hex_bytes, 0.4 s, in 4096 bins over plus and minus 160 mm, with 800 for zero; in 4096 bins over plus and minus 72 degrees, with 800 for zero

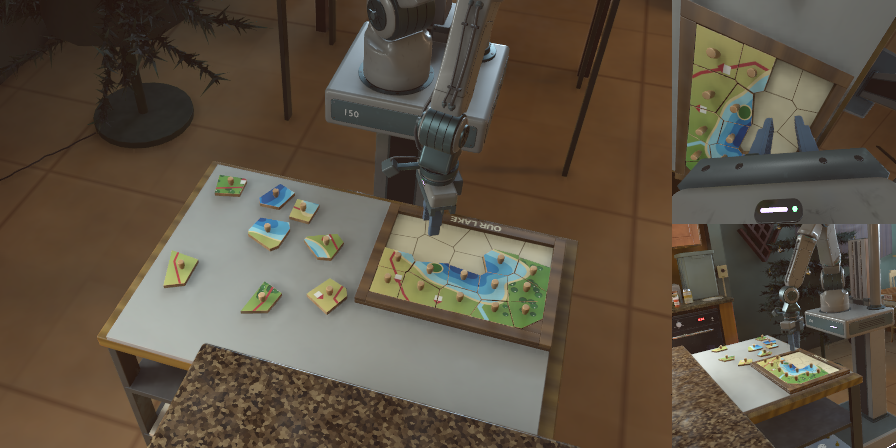R 178 1004 966, 0 100 0, -15 0 99, 30. Base. Camera 1864, 0 72 69, 100 0 0

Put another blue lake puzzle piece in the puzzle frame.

CC5AF480380A808887BA3800800800
